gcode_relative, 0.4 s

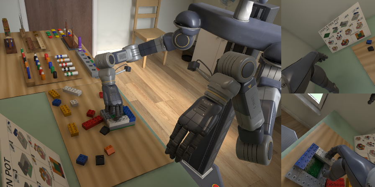R 462 -224 70, -2 -8 -100, 23 97 -8, 40, tips 15 20 124, 24 74 125, 7 77 126, -10 40 66, -22 39 59. L 546 187 289, 0 0 -100, -100 0 0, 96, tips 15 12 123, 21 -106 124, 4 -106 125, -13 -107 122, -28 -104 102. Base. Camera 962 393 718, -61 -57 -55, -74 66 12

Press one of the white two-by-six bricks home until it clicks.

T1 G91 G1 X-0.9 Y-1.2 Z-17.0 A0.0 B0.0 C0.0 S38.2
T1 M100 (middle) -0.7 -2.4 -0.7
T2 G91 G1 X-0.5 Y1.1 Z0.1
